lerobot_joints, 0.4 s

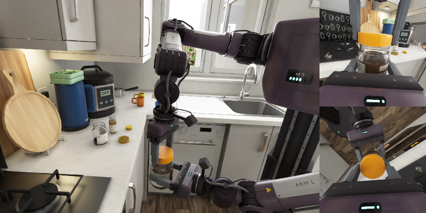R joints 106 52 -119 103 -72 5 -144, 474 -275 152, 0 0 -100, 97 23 0, 72. L joints 48 -5 -115 51 39 10 -111, 477 -284 83, 37 -93 0, -93 -37 0, 75. Torso joints 891. Camera 801 42 477, -65 -68 -34, -73 68 4
{"right_j1.pos": 105.6, "right_j2.pos": 52.1, "right_j3.pos": -119.3, "right_j4.pos": 102.5, "right_j5.pos": -71.7, "right_j6.pos": 5.3, "right_j7.pos": -144.4, "right_grip.pos": 66, "left_j1.pos": 47.7, "left_j2.pos": -5.2, "left_j3.pos": -115.3, "left_j4.pos": 50.6, "left_j5.pos": 38.6, "left_j6.pos": 10.1, "left_j7.pos": -111.0, "left_grip.pos": 68, "t1.pos": 891.1}

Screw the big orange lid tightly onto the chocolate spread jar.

{"right_j1.pos": 104.7, "right_j2.pos": 51.7, "right_j3.pos": -120.0, "right_j4.pos": 102.0, "right_j5.pos": -70.4, "right_j6.pos": 4.8, "right_j7.pos": -135.9, "right_grip.pos": 57, "left_j1.pos": 47.9, "left_j2.pos": -5.1, "left_j3.pos": -115.3, "left_j4.pos": 51.0, "left_j5.pos": 38.6, "left_j6.pos": 9.9, "left_j7.pos": -111.1, "left_grip.pos": 59, "t1.pos": 890.5}
